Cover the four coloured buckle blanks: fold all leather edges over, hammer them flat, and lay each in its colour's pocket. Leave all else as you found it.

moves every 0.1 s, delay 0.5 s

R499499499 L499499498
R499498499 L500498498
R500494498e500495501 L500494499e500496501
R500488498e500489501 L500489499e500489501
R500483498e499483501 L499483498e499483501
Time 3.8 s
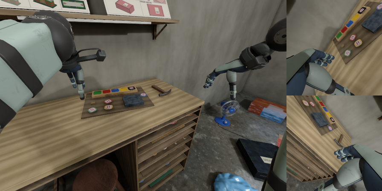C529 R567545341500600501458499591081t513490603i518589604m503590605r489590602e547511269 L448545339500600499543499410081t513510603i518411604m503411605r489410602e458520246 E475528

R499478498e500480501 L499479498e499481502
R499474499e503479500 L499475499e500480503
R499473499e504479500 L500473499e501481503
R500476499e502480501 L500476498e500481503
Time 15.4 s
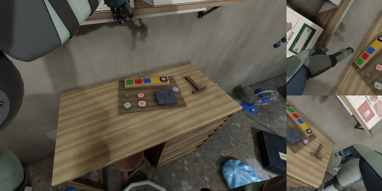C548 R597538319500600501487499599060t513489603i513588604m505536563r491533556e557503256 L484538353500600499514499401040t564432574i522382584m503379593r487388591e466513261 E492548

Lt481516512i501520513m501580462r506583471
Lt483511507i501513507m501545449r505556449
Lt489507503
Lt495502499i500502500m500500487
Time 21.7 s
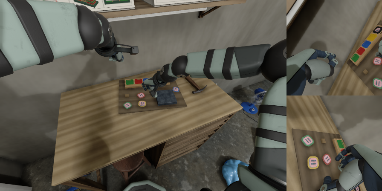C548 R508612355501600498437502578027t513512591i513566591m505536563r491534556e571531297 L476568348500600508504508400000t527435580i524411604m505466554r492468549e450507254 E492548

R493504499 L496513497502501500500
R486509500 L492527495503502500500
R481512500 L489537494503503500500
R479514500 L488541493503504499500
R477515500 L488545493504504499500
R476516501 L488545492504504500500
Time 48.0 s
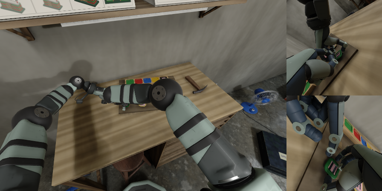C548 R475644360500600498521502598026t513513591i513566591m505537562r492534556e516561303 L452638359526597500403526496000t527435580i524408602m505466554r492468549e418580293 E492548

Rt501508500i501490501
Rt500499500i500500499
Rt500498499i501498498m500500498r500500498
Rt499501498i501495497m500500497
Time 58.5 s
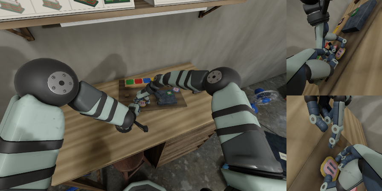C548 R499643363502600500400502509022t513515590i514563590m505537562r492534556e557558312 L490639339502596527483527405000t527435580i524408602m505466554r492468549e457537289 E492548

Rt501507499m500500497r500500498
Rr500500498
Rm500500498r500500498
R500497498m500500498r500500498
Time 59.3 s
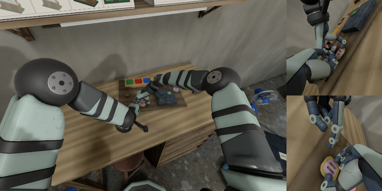C548 R499643363502600500400502509018t514517591i514559591m505537555r492534550e557558312 L490639339502596527483527405000t527435580i524408602m505466554r492468549e457537289 E492548

R494490497500497500500 L499508494e494510507
R495494498500497500500r500501499 L499506495
hold
hold
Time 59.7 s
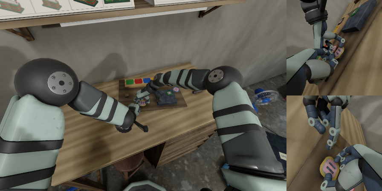C548 R499641363502600500400502509018t514518591i514559591m505537553r492534548e558556311 L490639338502596527483527405000t527435580i524408602m505466554r492468549e457537288 E492548

hold
R499499499
R499500499
R499507500500501500500 L500501502
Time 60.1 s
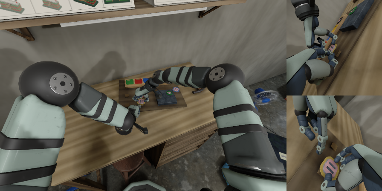C548 R498638362502600500400502505018t514518591i514559591m505538553r492535547e557555311 L490642337502596527483527405000t527435580i524408602m505466554r492468549e456540290 E492548

R499513502 L500501504
R499514501 L500501505
R500510500 L500501505
R500505499 L501501504
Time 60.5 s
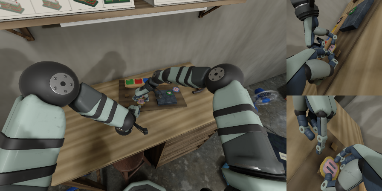C548 R498638362502600500400502505018t514518591i514559591m505538553r492536547e557555311 L490642337502596527483527405000t527435580i524408602m505466554r492468549e456540290 E492548

Rt500505498i500495498 L501500503
Rt500502500i500498500
Rt500499500i500501500
L499500499
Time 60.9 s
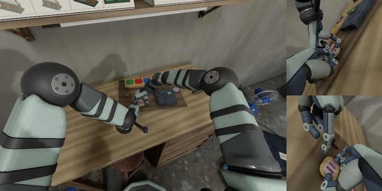C548 R497643363502600499400502506018t514518591i514559591m505538553r492536547e556559312 L490643339502596527483527405000t527435580i524408602m505466554r492468549e456541291 E492548

Rt500498500i500502500
hold
Rt500496500i500504500
Rt499492500i499509501m500499503r500499502
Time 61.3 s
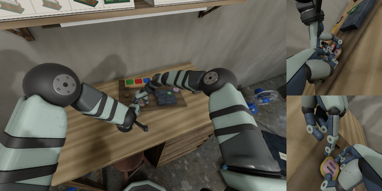C548 R497643363502600500400502506019t514517591i514559591m505538553r492536547e555559313 L491643341502596527483527405000t527435580i524408602m505466554r492468549e456541291 E492548

Rt498488501i498514502m500499506r500498505
Rt499488503i498515504m500499506r500498505
Rt500495503i499507503m500500505r500499505
Rt500500502i500500502m500500504r500500504
Rt500503500i500496500r500500503
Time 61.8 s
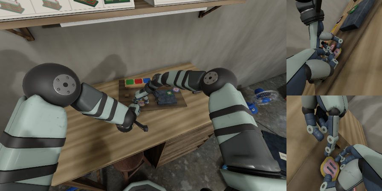C548 R497643363502600500400502506024t513513591i514563591m505537553r492536547e555559313 L490643341502596527483527405000t527435580i524408602m505466554r492468549e456541291 E492548

Rm500500502r500500502
hold
Rr500500501
hold
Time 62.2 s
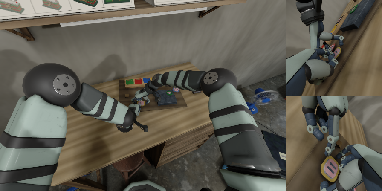C548 R498644363502600499400502506040t512504594i512575595m505537560r492534553e555559312 L490643341502596527483527405000t527435580i524408602m505466554r492468549e456541291 E492548

L500500500
R500496499495500500500 L500503508
R500494498490499500500 L500508516
R500498499492499500500 L500511516
R500505499 L500511510
R500506498499500501500 L499510503
R500506498 L499511499
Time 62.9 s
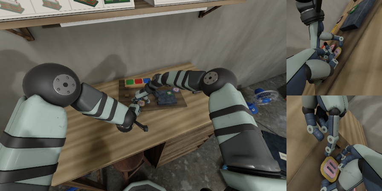C548 R498643363502600497400502506036t512506593i512572594m505536562r492534556e555560313 L491643342502596527483527405000t527435580i524408602m505466554r492468549e456542292 E492548

R500506500 L499514499i500501501e497514506
R499506501 L498516499i500504502e495514506
L498515499i500507503e496512505
R500504501500500500500i500501501 Li499510505
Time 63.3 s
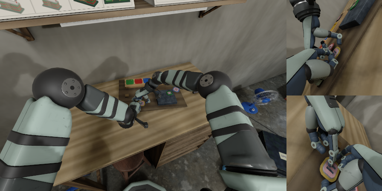C548 R498644363502599490400502505036t512506593i512572594m505536562r492534556e554563314 L491647347503596528483528405000t527435580i524407601m505466554r492468549e456546294 E492548

Rt501501501 Li499513506
Rt500502499i500499498 Li499514507
Rt500505497i500495497
Li499515507
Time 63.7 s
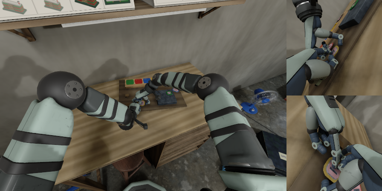C548 R498645364501599490400501505036t512506593i512572594m505536562r492534556e554565316 L491649348504595531483531407000t527435580i525399597m505466554r492468549e455550297 E492548

Rt500506498i500495499
Ri500496500 Li499516507
Rt500502500i500499500
Rt500503500i500497500m500500499r500500499 Li499518507
